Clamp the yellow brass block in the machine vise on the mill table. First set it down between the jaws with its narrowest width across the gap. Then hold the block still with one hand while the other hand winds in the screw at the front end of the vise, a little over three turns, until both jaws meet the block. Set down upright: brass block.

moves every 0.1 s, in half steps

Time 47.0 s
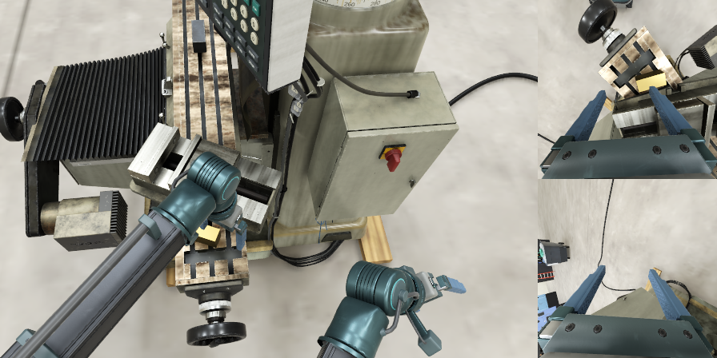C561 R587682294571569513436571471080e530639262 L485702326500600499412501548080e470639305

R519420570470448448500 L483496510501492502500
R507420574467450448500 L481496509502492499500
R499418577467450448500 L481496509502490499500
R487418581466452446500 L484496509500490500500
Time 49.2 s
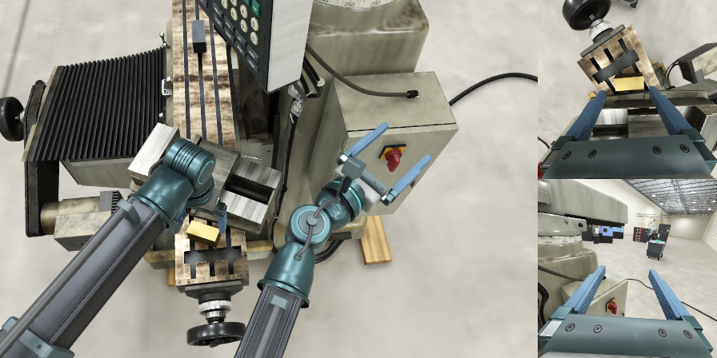C561 R565643349572501569569500428080e511641281 L475705334500600500405500530080e461641312

R499542498e501542502 L499542498e500542503
R500540497e501544502 L499540498e501544502
R499528496e501534502 L499530496e501534502
R499512496e501518502 L499512496e501518502
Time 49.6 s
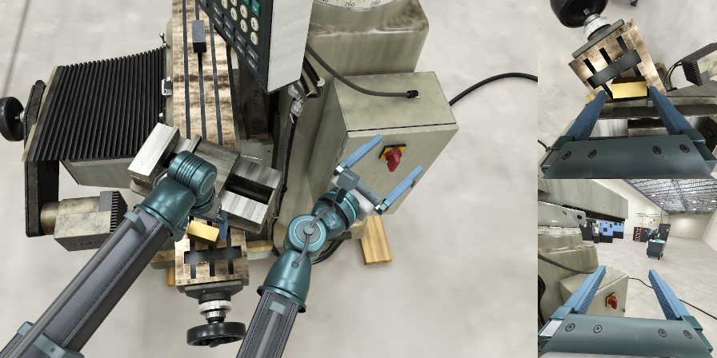C561 R565652349572501569569500428080e511650281 L475713334500600500405500530080e461650312

hold
L499494498
hold
hold
L497496502
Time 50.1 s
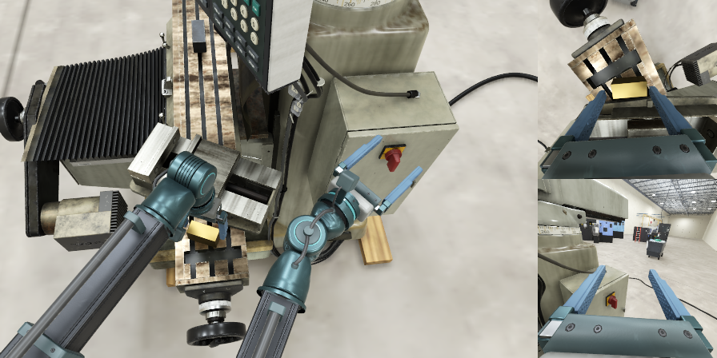C561 R565652349572501569569500428080e511650281 L474713334500600500405500530080e461650312

L495496504
L497496502
hold
hold
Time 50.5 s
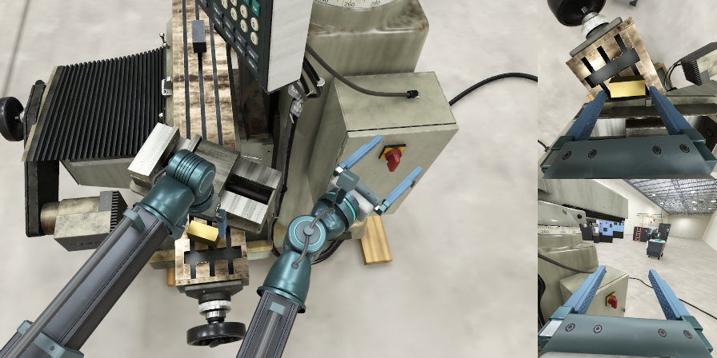C561 R565652349572501569569500428080e511650281 L474713335500600500405500530080e460650313

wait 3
R499506498e501510502 L499506498e500510503
R499522498e501528502 L499522498e500528503
R500536497e501538502 L500538497e500538503
R500542497e501544502 L500544497e501544502
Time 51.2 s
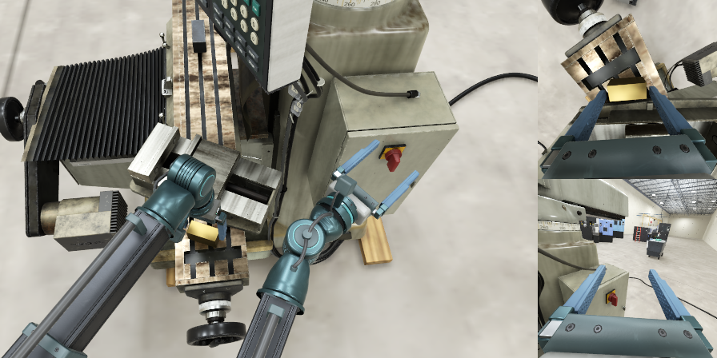C561 R565657349572501569569500428080e511655281 L474718335500600500405500530080e460655313

R499540496e501544502 L500542497e501544502
R498530497e501536502 L499532498e500536503
R499512498e501518502 L499514498e500518503
hold
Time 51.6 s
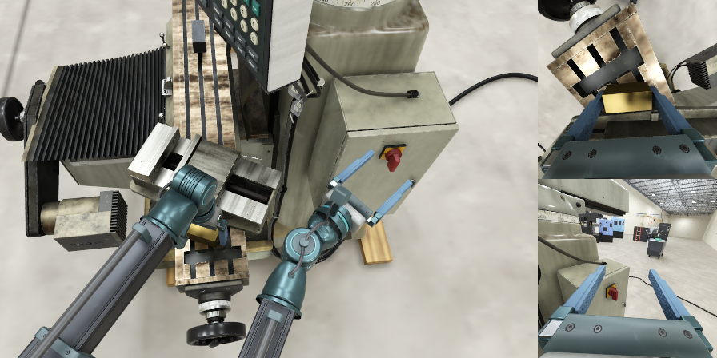C561 R565664349572501569569500428080e511663281 L474726335500600500405500530080e460663313

hold
L500494497500502500460
L500494497500502500460
L500494497500500500460
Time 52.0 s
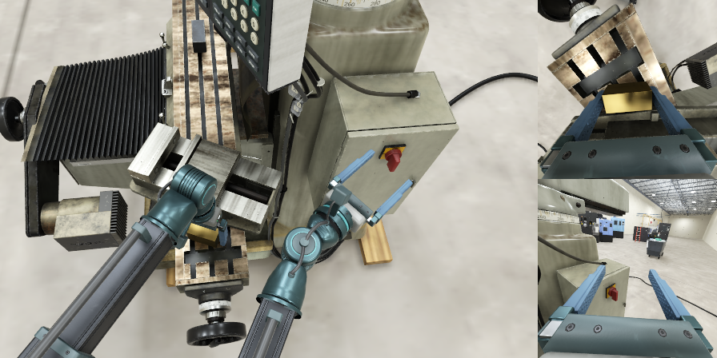C561 R565664349572501569569500428080e511663282 L474726335500600500405500531079e460663313

R499496496 L499496498500500500460
L500496497500500500490
L500496497500500500490
L500496497500500500490
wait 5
R499494498 L500494497
